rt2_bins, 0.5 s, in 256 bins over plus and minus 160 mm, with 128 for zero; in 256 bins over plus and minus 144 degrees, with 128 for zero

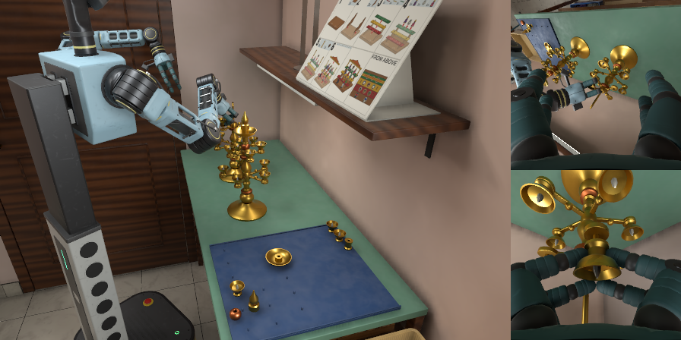R 578 -1 265, 49 11 -86, -22 98 0, 15, tips 19 -14 109, 19 17 109, -19 8 105, -19 -8 105. L 460 201 420, -2 -59 -81, 56 66 -50, 112, tips 19 66 131, 19 -66 131, -19 -66 131, -19 66 131. Base. Camera -369 -1130 782, 63 63 -45, 71 -71 -1

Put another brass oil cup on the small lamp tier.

0 129 127 119 128 128 128 255 128 128 128 128 128 128 128 128 128 128 128 128 128 128 128 128 128 128 0 128 128 128 128 128 128 128 128 128 128 128 128 128 128 128
